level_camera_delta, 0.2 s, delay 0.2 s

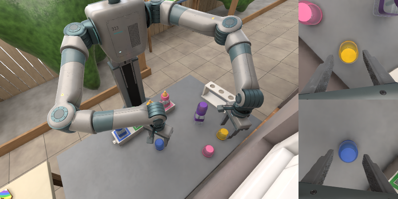R -17 683 285, 0 100 0, -87 0 49, 67. L 338 683 328, 0 100 0, -8 0 100, 67. Base. Camera 760, -8 76 64, 99 10 0

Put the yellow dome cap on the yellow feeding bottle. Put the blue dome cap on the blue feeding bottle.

R500534499500500500480 L499533500500500499481 B500500500
